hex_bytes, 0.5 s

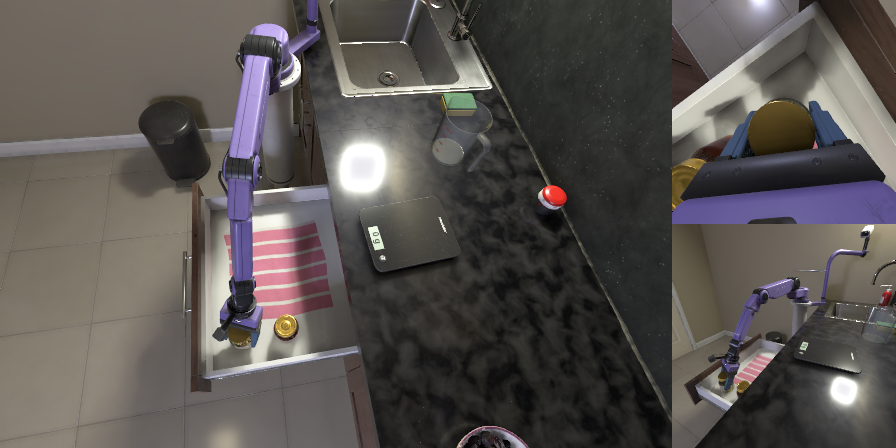R -165 985 142, -10 91 -41, -97 0 24, 67. Camera 1663, 8 89 45, 100 -9 0

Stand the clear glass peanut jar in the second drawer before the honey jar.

7E98008377F4805800642
